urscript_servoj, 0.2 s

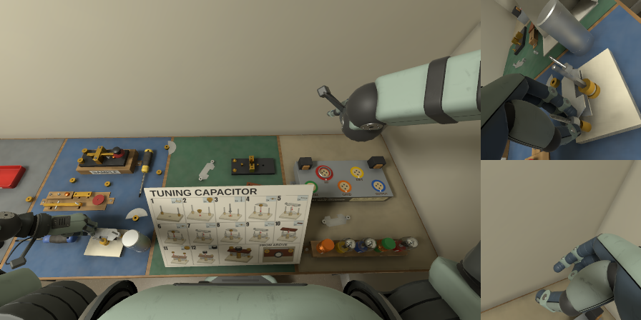R joints 145 22 24 126 51 31 60, 543 -259 332, 53 19 -82, 56 -81 18, 18, tips 13 19 105, 13 60 106, 5 37 62, -8 34 55. L joints 112 67 -22 80 -39 -43 -118, 285 480 49, 3 -5 -100, -35 94 -5, 5, tips 12 -27 104, 20 -45 105, 6 -45 105, -9 -36 47. Torso joints 831. Base. Head 0 58. Camera 123 2 748, 53 0 -85, 0 -100 0
servoj([2.5382, 0.3777, 0.4156, 2.1948, 0.8978, 0.5415, 1.0543]) # right
rq_move(199) # right
set_thumb([0.013, 0.019, 0.105]) # right
set_index([0.013, 0.060, 0.106]) # right
set_middle([0.005, 0.037, 0.062]) # right
set_ring([-0.008, 0.034, 0.055]) # right
servoj([1.9619, 1.1674, -0.3874, 1.3991, -0.6726, -0.7590, -2.0595]) # left
rq_move(238) # left
set_thumb([0.012, -0.027, 0.104]) # left
set_index([0.020, -0.045, 0.105]) # left
set_middle([0.006, -0.045, 0.105]) # left
set_ring([-0.009, -0.036, 0.047]) # left
set_torso([0.831])
set_base([0.000, 0.000, 0.0000])
set_head([0.0006, 1.0134])

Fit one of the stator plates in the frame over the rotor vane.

set_thumb([0.014, 0.018, 0.105]) # right
servoj([1.9090, 1.1821, -0.3269, 1.3686, -0.6647, -0.7814, -2.0638]) # left
rq_move(255) # left
set_thumb([0.013, -0.037, 0.101]) # left
set_index([0.018, -0.040, 0.103]) # left
set_middle([0.005, -0.041, 0.103]) # left
set_base([0.000, 0.000, 0.0004])
set_head([-0.0015, 1.0109])
